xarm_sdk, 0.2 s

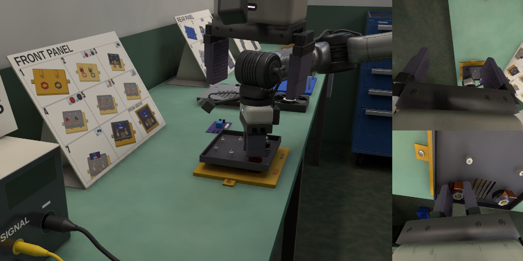R 515 -236 60, 0 0 -100, 12 -99 0, 23. L 547 114 294, 1 -5 -100, 87 -49 4, 94. Camera 585 619 410, 6 -94 -34, -100 -7 0
right.set_servo_cartesian([515.4, -235.6, 60.1, -179.8, 0.0, 7.0])
right.set_gripper_position(209)
left.set_servo_cartesian([547.1, 114.0, 293.9, 178.0, 2.1, 60.5])
left.set_gripper_position(850)

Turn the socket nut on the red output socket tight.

right.set_servo_cartesian([514.2, -234.3, 60.7, -179.8, 0.0, 36.4])
left.set_servo_cartesian([547.1, 113.7, 294.3, 177.9, 2.1, 60.6])
